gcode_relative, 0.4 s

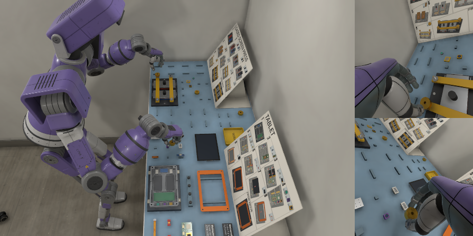R 425 -105 81, 0 0 -100, 85 53 0, 21, tips 15 30 124, 23 66 125, 6 64 125, -10 43 56. L 347 407 112, -1 0 -100, -70 -72 1, 33, tips 15 -23 124, 24 -71 125, 6 -71 125, -10 -40 66. Base. Camera 429 -907 1112, 2 68 -74, 100 -2 0

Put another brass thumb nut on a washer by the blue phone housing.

T1 G91 G1 X-25.8 Y108.3 Z-0.2 A-0.1 B-0.1 C8.0 S5.8
T2 G91 G1 X0.0 Y0.0 Z0.0 A0.0 B0.0 C0.0 S33.1
